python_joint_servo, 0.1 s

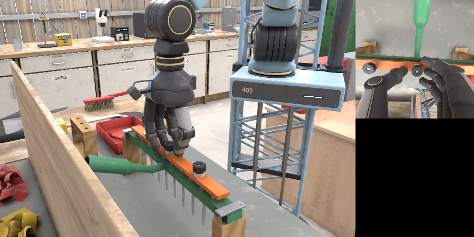R joints -14 27 -35 118 23 41 89, 600 -142 175, 0 0 -100, -56 -83 0, 41, tips 0 -30 176, 30 23 177, 0 34 179, -30 23 177. Torso joints 524. Camera 1210 144 495, -85 -38 -36, -40 92 -1
arm.servo_j([-0.245, 0.474, -0.607, 2.062, 0.400, 0.722, 1.550])
arm.gripper.move(0.041)
arm.move_thumb(0.000, -0.030, 0.176)
arm.move_index(0.030, 0.023, 0.177)
arm.move_middle(0.000, 0.034, 0.179)
arm.move_ring(-0.030, 0.023, 0.177)
torso.move(0.524)

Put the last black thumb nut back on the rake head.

arm.gripper.move(0.040)
arm.move_thumb(0.000, -0.032, 0.176)
arm.move_index(0.030, 0.029, 0.178)
arm.move_middle(0.000, 0.032, 0.178)
arm.move_ring(-0.030, 0.029, 0.178)
